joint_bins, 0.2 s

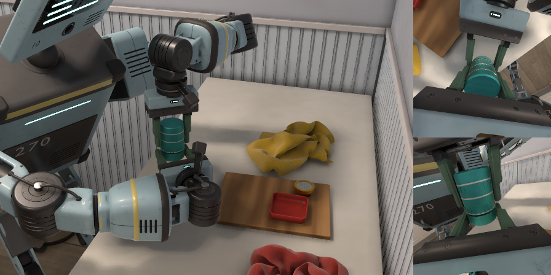R joints 111 -9 -84 48 -16 99 -94, 401 153 133, -91 41 -1, 41 91 0, 55. L joints -34 138 93 121 -66 96 -125, 402 153 170, -1 -1 -100, -44 -90 2, 56. Torso joints 299. Base. Camera 1110 -457 719, -60 62 -50, 71 70 1

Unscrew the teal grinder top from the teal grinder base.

126 141 129 150 127 105 131 103 138 127 116 128 132 121 209 103 128 128 128 128
